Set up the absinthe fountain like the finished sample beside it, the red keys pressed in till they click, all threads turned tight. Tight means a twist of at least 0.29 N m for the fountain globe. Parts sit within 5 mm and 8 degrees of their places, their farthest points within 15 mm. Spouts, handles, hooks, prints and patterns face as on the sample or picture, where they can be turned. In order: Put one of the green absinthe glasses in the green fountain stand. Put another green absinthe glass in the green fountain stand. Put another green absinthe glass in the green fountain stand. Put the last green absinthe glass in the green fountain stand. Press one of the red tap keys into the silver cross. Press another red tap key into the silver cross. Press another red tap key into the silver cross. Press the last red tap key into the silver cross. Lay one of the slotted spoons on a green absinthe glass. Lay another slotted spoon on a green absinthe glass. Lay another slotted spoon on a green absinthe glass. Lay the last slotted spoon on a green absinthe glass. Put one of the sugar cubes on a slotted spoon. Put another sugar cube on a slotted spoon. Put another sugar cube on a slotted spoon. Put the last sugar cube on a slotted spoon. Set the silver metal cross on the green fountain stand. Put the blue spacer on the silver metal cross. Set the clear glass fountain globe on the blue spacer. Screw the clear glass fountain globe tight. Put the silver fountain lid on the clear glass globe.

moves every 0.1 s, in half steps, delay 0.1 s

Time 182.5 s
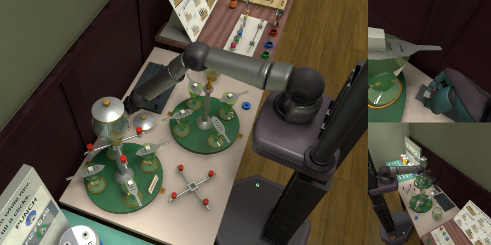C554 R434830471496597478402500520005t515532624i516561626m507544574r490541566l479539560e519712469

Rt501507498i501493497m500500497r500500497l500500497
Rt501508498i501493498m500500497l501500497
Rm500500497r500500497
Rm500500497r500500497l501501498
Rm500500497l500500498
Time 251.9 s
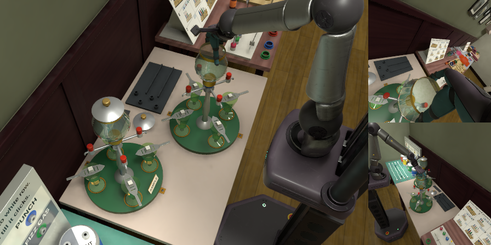C554 R532723488501600499476501597096t515489623i523604625m506605626r490540566l479539560e585617407

R503498501501436502500
R504498502501438502500
R504498502503440501500
R504496502503440501500
R504496502503440501500
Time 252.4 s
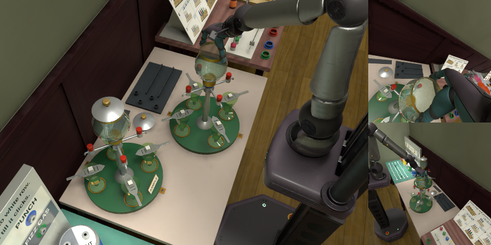C554 R532723488500600500438501578096t515489623i523604625m506605626r490540566l479539560e593617412

R503496501501440502500
R501498502500428500500
R500496500499412503500
R500498500499394503500
R501496502499376503500
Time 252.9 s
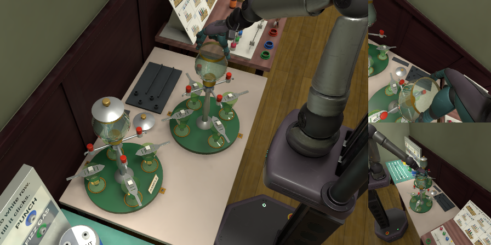C554 R532723488501600500409501541096t515489623i523604625m506605626r490540566l479539560e600618421

R501496502501362502500
R503498501501352502500e515558632
R504500500501348502500
R506502501500346500500
R506502501500346500500
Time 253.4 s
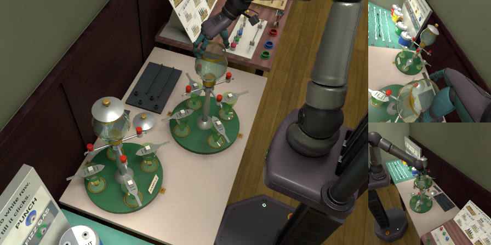C554 R532722488500600501413500451096t515489623i523604625m506605626r490540566l479539560e604626443

R504502500499346498500
R504502500499348498500
R504500500501348497500
R502500499501358497500
R502500499501398497500
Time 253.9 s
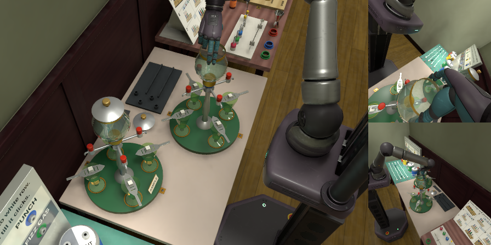C554 R532722488498600500488500401096t515489623i523604625m506605626r490540566l479539560e595640462

R501500497501442497500
hold
hold
hold
hold
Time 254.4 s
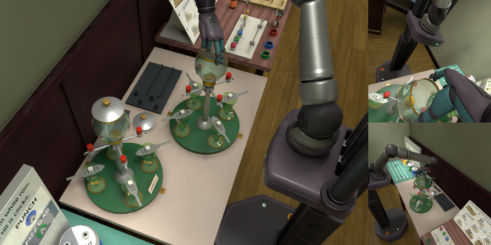C554 R533722488499600500532500405096t515489623i523604625m506605626r490540566l479539560e588644465

hold
Rt500501500i501499500
Rt500511501i501489500m500489499
Rt500513501
Rt500513501i500492499m500489500
Rt500507502i499501501m500499501
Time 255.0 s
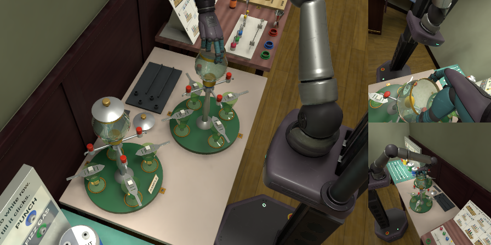C554 R532722488500600500532500405088t515495624i524596626m506599625r490540566l479539560e588644465

Rt501520502i499494502m500493500r500500497l500500498
Rt502533501i499486503m500486500
R501498497500526500500t502536499i499484502m500484499r500500497l501500497
R502498496500568500500i499483501m500483499r500500497l501501497
R502500496500608500500r500500497
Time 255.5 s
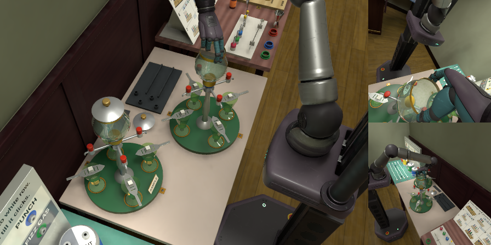C554 R532722488500600500530500405083t515498625i524596627m506597625r490540563l479539558e588644465

R502500496500632500500r500500497l500500498
R501498497500640500500i499484501r500500497l500500498
R501498497500644500500
R501498497500646500500r500501497l500501498
R501498497501646502500
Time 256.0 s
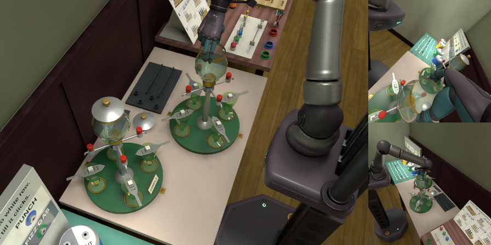C554 R532722488500600500461500408083t514498625i524595626m506596625r490540559l479540554e599636457

R502498499501646502500
R502498499501646502500r499501499l500501499
R503500498501646502500
R503500498500646500500
R503500498501632502500r500501499l500501499
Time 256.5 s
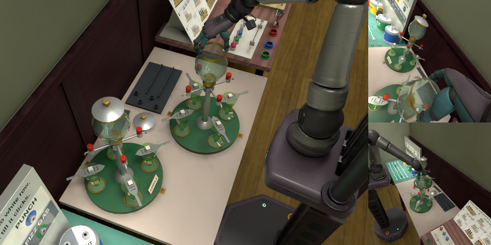C554 R532722488500600500400500491083t514498625i524595626m507596625r490542557l478541552e604622436

R503500498501608502500
R503500498501586502500
R503500498500574500500
R503500498502568499500
R503500498502564499500
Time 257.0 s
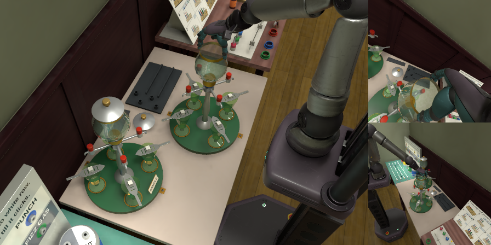C554 R532723488500600499420500560083t514499625i524596626m507597625r490542556l478542551e599617419

R503500498502560499500
R503500498500560500500
R503500498500560500500t503533498i498482501m499482499r500501500
R503500498500564500500
R503500498502574499500
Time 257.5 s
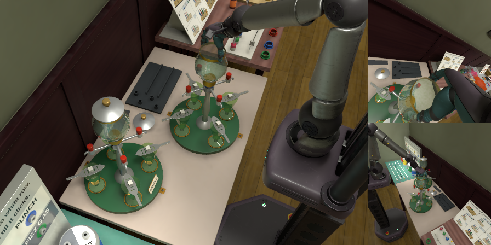C554 R532723488500600499452501588083t515499625i524597626m506598625r490543556l478542551e591617410

R503498501503586498500
R503498501503600498500
R503498501501616497500
R503498501501630497500
R504498500501638497500
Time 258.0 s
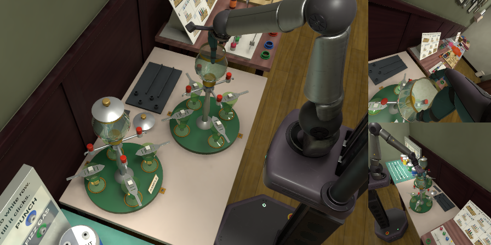C554 R532723488499600499508501600083t516499625i523597626m506598625r490543556l478542551e580618406

R503498498502642499500t500533499i499481502
R503498498500644500500e386562533
R503498498500644500500
R503500498499644498500
R503500498497644499500
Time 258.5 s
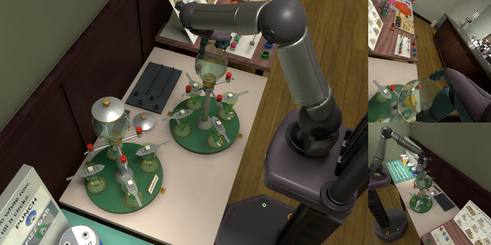C554 R532722488499600501581500559083t516498625i524596626m506597625r490543556l478542551e558628410

R502500496497644499500t499534499i499483501m500484499
R502500496498642501500
R503500498498642501500
R502498496498622501500
R503498498498582501500
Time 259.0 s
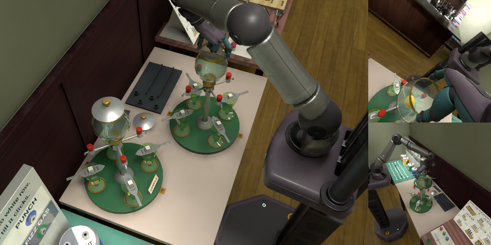C554 R532723488500600501590500457083t515498625i524595626m507596625r490543556l478542551e545642423

R502498496498542501500
hold
hold
hold
R502498496500500500500
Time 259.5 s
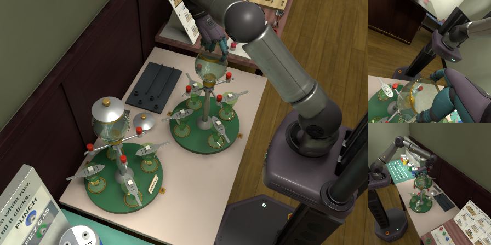C554 R532723488500600500570500428083t515497624i524595626m507596625r490543556l478542551e544645429

hold
Rt500519501i499491501m499491500
Rt500502500i500499500m500499500
R502498496500496500500t500498500i500502500m500502500
R501498497500490500500t500497500i500503500m500504500
R502498499501468502500t500494499i500507499m500509500r500499502l500499501
R502500499501426502500t500494499r500497503l500498503
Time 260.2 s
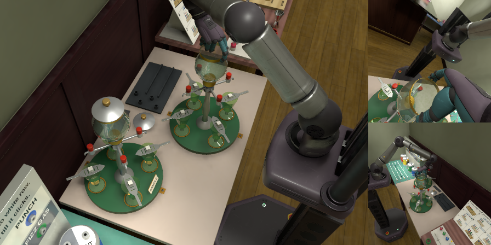C554 R532723488500600500570500429089t515494624i524597626m507598625r490543556l478542551e544645429

R502500499501388502500t500496499i499505499r500497505l501498506e516460443
R502498499500362500500m500501500r500499506l501499503
R502498499502350499500r500500505l500500502
R502498499501346497500r500499503l500500502
R502498499501346497500r500500502
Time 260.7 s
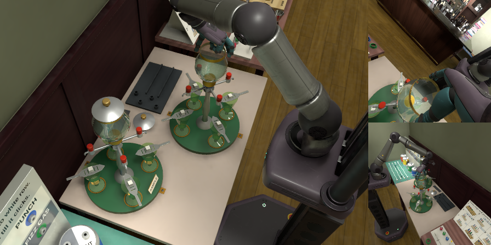C554 R532723488499600500600501498096t515489623i524604625m507606625r490540563l478540556e547637419

R502498499501344497500i500501500r500500502
R500498500502344499500l500500502
R502498499502344499500
R501498497500346500500
R501500497500348500500l501499501
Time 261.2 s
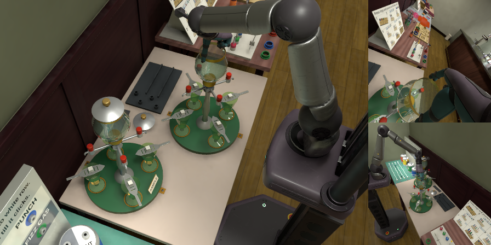C554 R533723488500600500552500585096t515489623i523604625m507606625r490540566l478540559e566624407

R501500497501360502500
R501498497501384502500
R501496497504408502500
R502496499504426502500
R503498501502434503500
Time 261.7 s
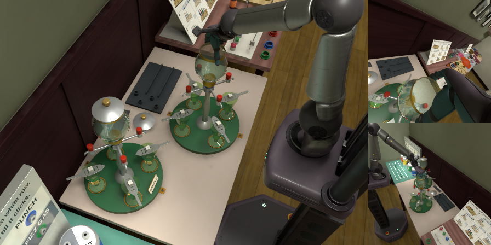C554 R532723488501600499472501596096t515489623i523604625m507606625r490540566l479539560e585617408

R504498502501438502500
R504496502501438502500
R504496502503440501500
R503496501503440501500
R503498501501440502500
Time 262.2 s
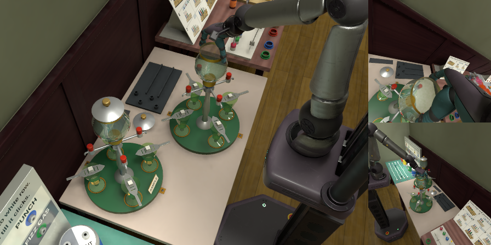C554 R532723488500600499439501579096t515489623i523604625m507606625r490540566l479539560e594617413

R501498502500436500500
R501498502501420502500
R500496500501404502500
R501496502499386503500
R501496502499370503500
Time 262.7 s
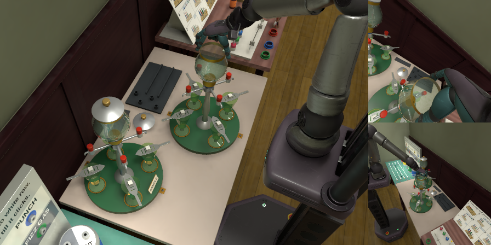C554 R532723488501600500407501536096t515489623i523604625m507606625r490540566l479539560e600618423

R503498501499358503500
R503498501501350502500
R506500501501348502500
R506500501500346500500
R504502500499346498500
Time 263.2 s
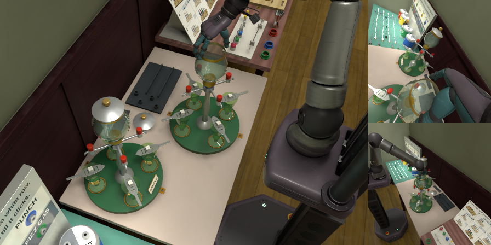C554 R532722488500600501412500453096t515489623i523604625m507606625r490540566l479539560e603627445

R504502500499346498500
R504502500501348497500
R504502500501348497500
R502500499501372497500
R501500497501416497500
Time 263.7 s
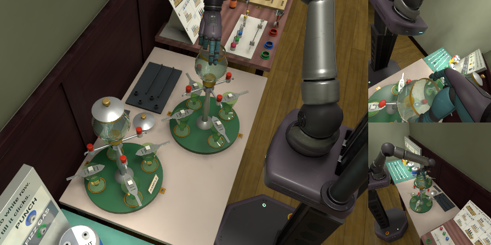C554 R532722488498600500496500400096t515489623i523604625m507606625r490540566l479539560e593641462

hold
R502500499501484497500
hold
R502500499
hold
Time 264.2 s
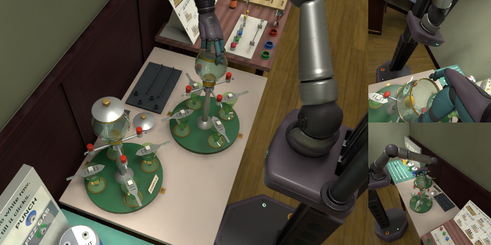C554 R532723488500600499532500405096t515489623i523604625m507606625r490540566l479539560e588644465

Rt500516501i500489500m499488500
hold
Rt500508501i500489500m500488500
Rt500507501i500500501m500500501
Rt501520502i500493503m500493501r500501498l500500498
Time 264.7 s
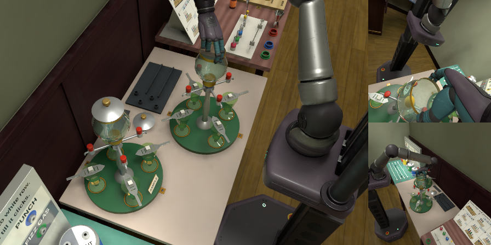C554 R532723488500600500532500405085t515496624i523597625m506597625r490540566l479539560e587644465

Rt501535500i499487503m500488500r500500497
R502498496500520500500t502537499i499483502m500485499l501500497
R502500496500556500500t502536498i499482501m500484499r500500497
R501500494500592500500r500500497l501501497
R502500496500614500500i499483501r500500497
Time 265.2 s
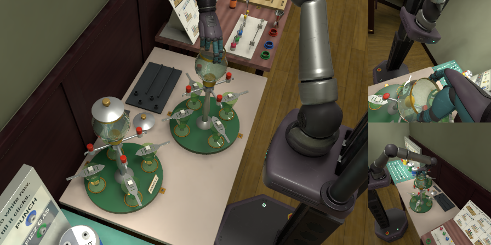C554 R532723488500600500518500402083t514499625i524597626m507596626r490540562l479539556e589644464

R502498496500624500500r500500497l500500498
R502498496500628500500r500500497l500500498
R501498497501628502500
R501498497501628502500r499501498l500501498
R501498497501628502500
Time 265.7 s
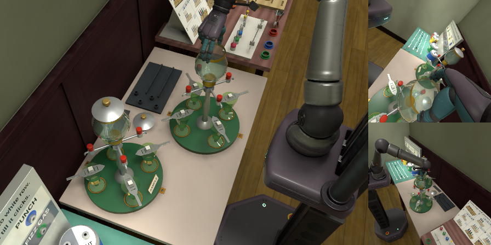C554 R532723488500600500440500420083t514499625i524597626m507597626r491540558l479540553e600635456

R501498497500630500500
R501498497500630500500t503536498r500501499l500501499
R501498497501628502500
R502498499501628502500
R503498498501626502500t504536498r500502499
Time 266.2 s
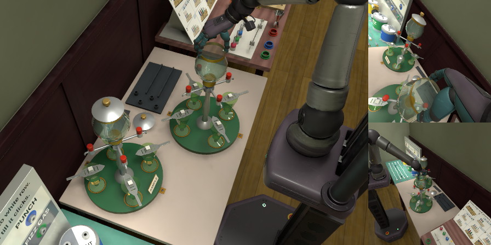C554 R532723488500600500400500494083t514499625i524597626m507596626r490541557l478541551e604623437

R503498498500618500500
R503498498500600500500
R502498499502582499500
R502498499503570501500
R501498497503564501500
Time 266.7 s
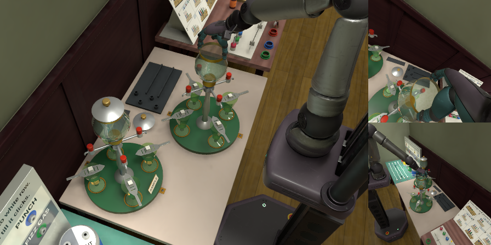C554 R532723488501600499421501561083t516500625i524598626m507597626r490543556l478542551e599617419

R501498497501560502500
R501498497500560500500
R502498499500558500500t502534498i498481502m499483499
R502498499500562500500
R502498499500570500500
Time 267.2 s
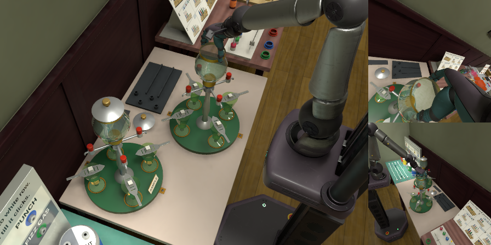C554 R532723488500600499451501587083t516500625i523598626m506597626r490543556l478542551e592617411

R502498499502580499500
R503498501502592499500
R503498501503606498500
R503498501502618499500
R503498501501624497500t501534498e401534503
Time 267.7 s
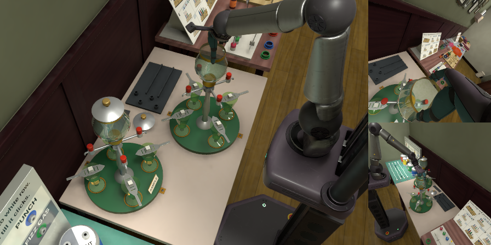C554 R532723488499600499507501600083t516500625i523598626m506597625r490543556l478542551e582618406

R504498500502626499500
R504498500500626500500
R506498499500628500500
R505498497499628498500
R505498497499628498500
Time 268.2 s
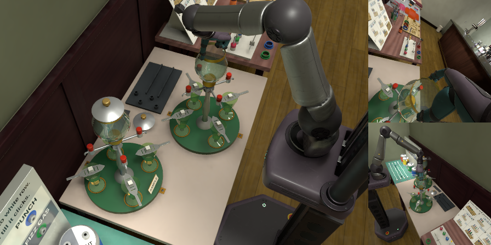C554 R532723488499600501580500561083t516499625i524597626m506597626r490543556l478542551e562626408

R503498498497628499500
R505498497498610501500
R505498497497574499500
hold
hold
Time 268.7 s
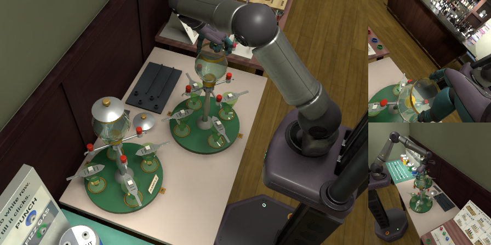C554 R532723489500600501600500494083t512499624i525596626m508597626r490543556l478542551e548637417

Rt507535498
hold
hold
Rt504520501i498491501m498491500
Rt500502500i500499500m500499500
Rt499498500i500502500m500502500
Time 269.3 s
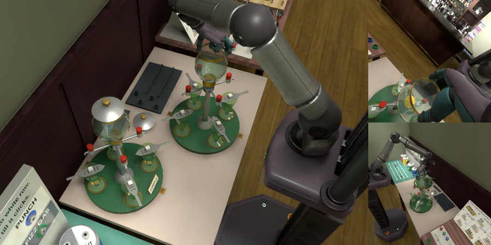C554 R532723488500600500600500491083t512498624i525596626m508597626r490543556l478542551e547638418

Rt499497500i500504500m500504500
R503498501501502502500t500493499i500506499m500509500r500499502l500499501
Rt502492499i499506499m499507500r500498504
Rr500497505l501498505
Rt502498500i499503499r500499506
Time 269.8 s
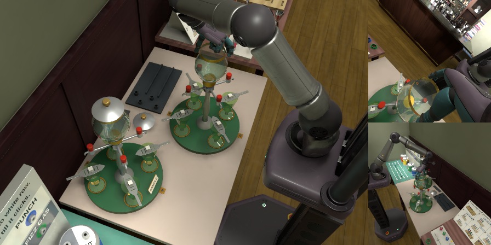C554 R532723488500600500599500490096t512490623i525603625m508605626r490542558l478541552e547638418

Rl500499503
Rt501500500m499500500r500500504l500500502
R502496499l500500502
R502486499
R502476499r500500501l500500502
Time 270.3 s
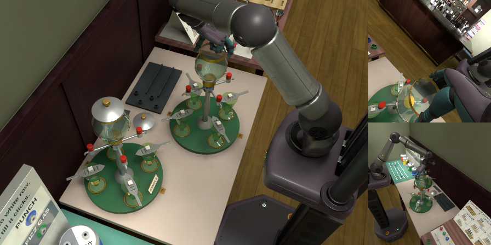C554 R532722488500600500599500489096t515487623i524606624m506606626r490540565l478539558e547638418

R504468500
R504468500
hold
hold
hold
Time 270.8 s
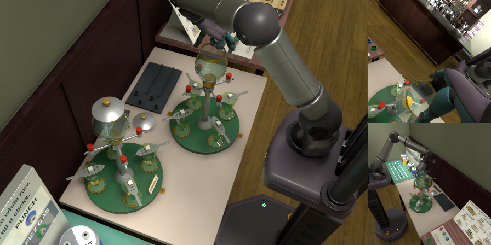C554 R532717488500600500599500490096t515487623i524606624m506606626r490540566l478539559e548636417

hold
R477486500500486500500t500506502i500495501m500496500
R448476499500470500500t500514502i500488501m500488500
R419472498500456500500t500514501i500488500
R404476500500450500500t500510500m500489500
R398490502500450500500t500508499i500492499m500489500
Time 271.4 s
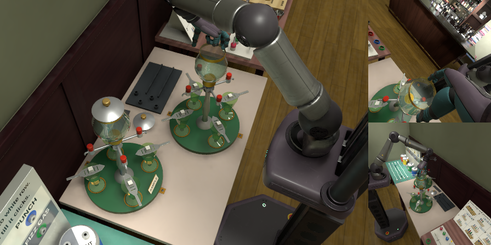C554 R526715488500600500600500501080t515500625i524593626m506596626r490540566l478539559e547637416

R397506505500450500500t500511500i500487500m500488500
R403536506500448500500t500512500i500487501m500488500
R408564507500448500500t500504500i500498500m500499499
R418592508501448502500t501514498i499495499m500494498r500500498l501500499
R425612508501448502500t500502500i500497500m500496500r499500500l501500501e460546508
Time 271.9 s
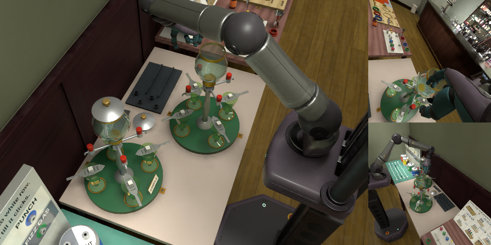C554 R506718489500600500594500535052t515514625i524580626m506581625r490540566l478539559e541643415

R433628506501450502500t500502500r500500501
R439634504500450500500t500506500i500496500m500497500r500500501l500500501
R443638502500450500500t500499500i500499500m500499500
R443638502501448502500i500501500
R444638501499448503500i500502500m500501500
